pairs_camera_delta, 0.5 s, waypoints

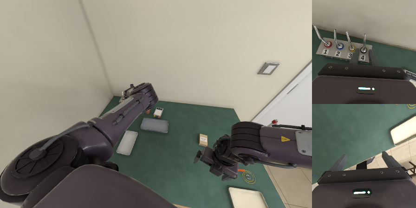R 233 285 456, 0 73 68, 84 37 -40, 110. L -179 -55 953, 0 0 100, 100 0 0, 28. Base. Head 33 43. Camera 711, 0 -73 -69

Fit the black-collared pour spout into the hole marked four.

R: position x=+0 y=+0 z=+0 rotation rx=+0.0 ry=+0.0 rz=+0.0 | L: position x=+0 y=-14 z=-93 rotation rx=-0.1 ry=+0.0 rz=+0.0 grip=+36 | base forward=+0 left=+0 turn_left=+0.0 | head pan=+0.1 tilt=+0.2
